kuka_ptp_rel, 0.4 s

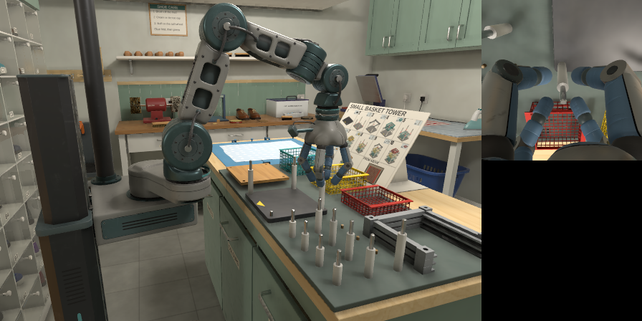R joints 71 -59 13 106 -2 60 -47, 470 -229 119, 2 1 -100, 80 60 2, 41, tips 0 -30 157, 30 0 158, 0 30 158, -29 0 157. Torso joints 587. Base. Camera -86 -868 391, 42 87 -26, 90 -43 -1

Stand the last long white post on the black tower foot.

PTP_REL {A1 3.25, A2 3.91, A3 0.63, A4 -10.77, A5 -1.21, A6 10.27, A7 -5.88}
GRIP(41.0)
